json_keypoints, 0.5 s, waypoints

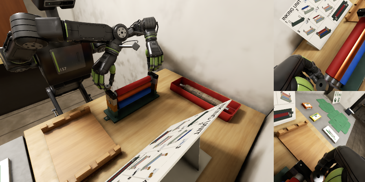R 431 39 988, 0 0 -100, 22 -97 0, 20, tips 14 29 124, 20 66 125, 4 64 124, -12 61 122, -27 63 109. L 431 309 992, 0 1 -100, -90 43 0, 21, tips 15 -30 124, 21 -68 126, 4 -66 125, -12 -60 121, -27 -62 109. Base. Camera 867 -193 1321, -59 55 -60, 67 75 3
{"right": {"points": [430.9, 39.5, 1108.3, 426.6, 58.9, 988.2, 435.6, 19.6, 988.4], "thumb": [14.5, 29.4, 124.1], "index": [20.3, 65.8, 125.0], "middle": [4.0, 63.7, 124.4], "ring": [-12.4, 60.7, 121.8], "little": [-27.1, 63.0, 108.9]}, "left": {"points": [431.4, 307.6, 1111.8, 412.8, 317.4, 991.9, 450.0, 299.7, 991.7], "thumb": [15.0, -30.4, 124.1], "index": [20.9, -67.5, 125.5], "middle": [4.2, -65.8, 125.1], "ring": [-12.2, -59.7, 121.4], "little": [-27.1, -62.0, 109.1]}, "base": [0.0, 0.0, 0.000]}

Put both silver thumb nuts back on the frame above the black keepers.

{"right": {"points": [431.8, 39.4, 1107.4, 426.4, 63.4, 987.4, 437.4, 15.7, 987.4], "thumb": [14.5, 24.3, 124.2], "index": [20.9, 70.7, 125.3], "middle": [3.7, 68.7, 124.3], "ring": [-12.4, 65.7, 121.8], "little": [-27.1, 68.0, 108.9]}, "left": {"points": [430.9, 308.0, 1112.4, 407.1, 319.2, 992.6, 452.7, 297.8, 992.2], "thumb": [14.9, -25.1, 124.2], "index": [20.2, -72.8, 125.9], "middle": [4.0, -70.9, 125.6], "ring": [-12.2, -64.7, 121.4], "little": [-27.0, -67.0, 109.1]}}
